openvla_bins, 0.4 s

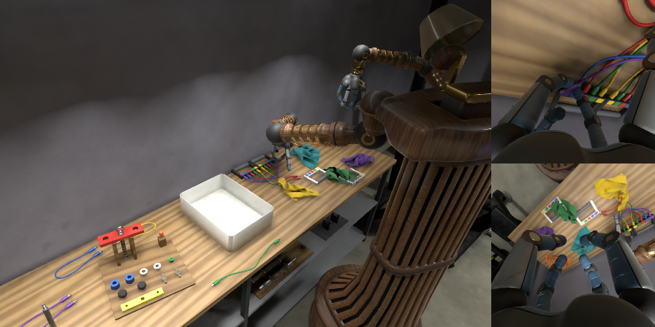R 560 -312 1800, -5 84 54, -79 -37 49, 44, tips 0 -32 178, 31 0 179, 0 31 178, -32 0 179. L 206 -30 2127, -23 84 49, 37 54 -75, 163, tips 0 148 155, 14 2 179, 0 -34 132, -14 -4 182. Base. Camera 1170, 5 -84 -54

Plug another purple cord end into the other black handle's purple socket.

128 128 128 128 128 128 57 128 128 128 128 128 128 128 128 128 128 128 128 135 132 123 131 82 92 213 128 128 128 128 128 128 128 128 128 128 128 128 128 128 128
